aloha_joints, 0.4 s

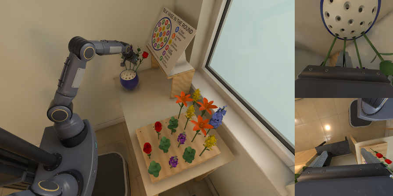R joints 35 -13 19 82 -15 104 -20, 282 -376 409, 0 0 -100, 0 100 0, 110. L joints 14 37 -40 73 6 36 -4, 506 624 125, 28 35 -89, -68 73 8, 5. Torso joints 518. Base. Camera 458 -298 806, 8 63 -77, 98 -20 -6
[0.243, 0.641, -0.690, 1.273, 0.110, 0.627, -0.064, 0.04, 0.602, -0.229, 0.340, 1.433, -0.270, 1.822, -0.348, 1.00, 0.518, 0.000, 0.000, 0.000]

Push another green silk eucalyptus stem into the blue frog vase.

[0.241, 0.636, -0.686, 1.340, 0.110, 0.566, -0.068, 0.00, 0.602, -0.229, 0.339, 1.433, -0.270, 1.821, -0.348, 1.00, 0.518, 0.000, 0.000, -0.001]
